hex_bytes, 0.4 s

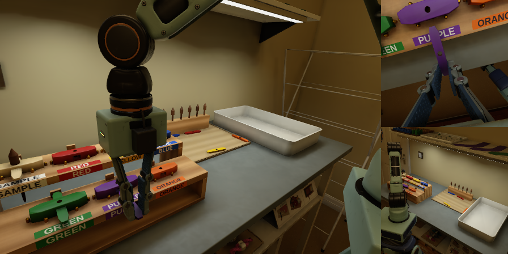R -80 282 313, 2 100 -2, 78 0 62, 15. Base. Camera 409, 3 36 93, 100 -7 0

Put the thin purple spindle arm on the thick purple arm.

89080E84181483F800FFF800800800
